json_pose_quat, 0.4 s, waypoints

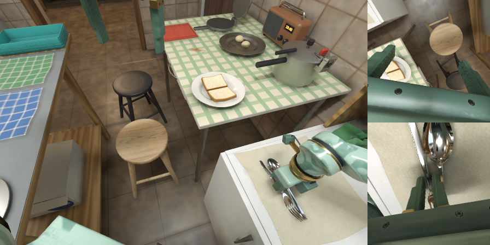R 444 -204 19, 0 1 -100, 60 -80 -1, 13. L 458 220 392, 0 0 -100, 0 100 0, 110. Base. Head 19 52. Camera 192 24 543, 59 20 -79, 32 -95 0
{"right": {"position": [0.444, -0.204, 0.019], "rotation": [0.003, -0.948, -0.318, 0.001], "gripper": 0.013}, "left": {"position": [0.458, 0.220, 0.392], "rotation": [0.001, 0.001, -1.000, 0.000], "gripper": 0.110}, "base": [0.000, 0.000, 0.000], "head": [0.324, 0.905]}

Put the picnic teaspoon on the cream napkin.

{"right": {"position": [0.445, -0.205, 0.049], "rotation": [-0.003, -0.948, -0.319, 0.002]}, "left": {"position": [0.458, 0.219, 0.392]}, "base": [0.000, 0.000, 0.001]}
